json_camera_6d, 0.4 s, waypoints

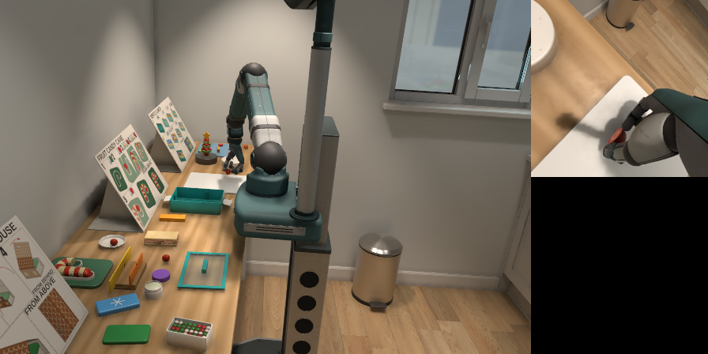R -177 -33 2052, -65 71 27, 76 61 24, 3, tips 17 41 125, 16 76 108, 6 44 75. Base. Camera 1621, 6 -93 -36
{"arm": {"position": [-0.177, -0.033, 2.052], "rotation": [-0.004, -0.358, 0.934, 0.759, 0.607, 0.236], "gripper": 0.003, "thumb": [0.017, 0.041, 0.125], "index": [0.016, 0.076, 0.108], "middle": [0.006, 0.044, 0.075]}, "base": [0.000, 0.000, 0.000]}

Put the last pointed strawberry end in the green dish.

{"arm": {"position": [-0.185, -0.043, 1.994], "rotation": [0.004, -0.357, 0.934, 0.759, 0.609, 0.229], "gripper": 0.000, "thumb": [0.017, 0.047, 0.123], "index": [0.017, 0.074, 0.108], "middle": [0.006, 0.044, 0.074]}, "base": [0.000, 0.000, 0.000]}
